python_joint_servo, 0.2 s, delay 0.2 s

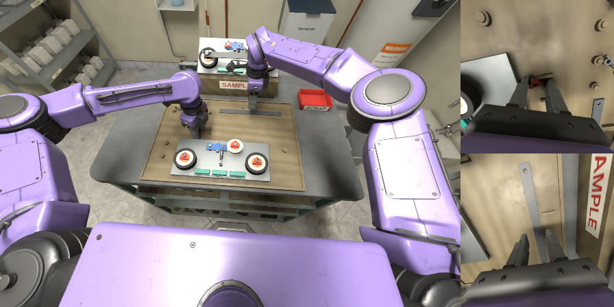R joints 107 5 60 54 92 94 -76, 617 -46 72, 0 0 -100, 100 -1 0, 36. L joints 98 43 76 104 -57 -97 -23, 491 153 24, 0 0 -100, 92 -38 0, 36. Torso joints 727. Base. Head 4 61. Camera 116 5 545, 48 3 -88, 7 -100 0
right.servo_j([1.860, 0.085, 1.055, 0.939, 1.606, 1.648, -1.335])
right.gripper.move(0.036)
left.servo_j([1.703, 0.755, 1.333, 1.814, -0.997, -1.685, -0.409])
left.gripper.move(0.036)
torso.move(0.727)
base.move(0.000, 0.000, 0.000)
head.move(0.071, 1.066)

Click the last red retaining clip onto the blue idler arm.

left.servo_j([1.700, 0.755, 1.332, 1.813, -1.001, -1.681, -0.411])
left.gripper.move(0.023)
